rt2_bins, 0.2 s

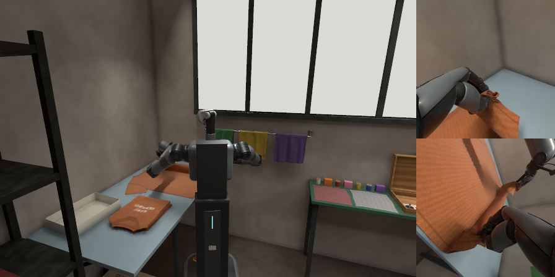R 515 27 890, 44 -19 -88, 30 95 -5, 0, tips 16 45 121, 24 57 125, 6 59 125, -13 51 121. L 690 428 957, 41 -16 -90, -65 -74 -16, 0, tips 17 -43 121, 25 -59 124, 6 -58 124, -13 -54 121. Base. Camera -1417 60 1680, 97 -3 -26, -3 -100 -1

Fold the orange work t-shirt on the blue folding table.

0 123 129 129 126 124 128 255 127 123 131 129 130 130 128 130 128 128 128 128 121 131 130 126 124 130 255 128 128 128 128 128 128 128 128 128 128 128 128 128 128 128
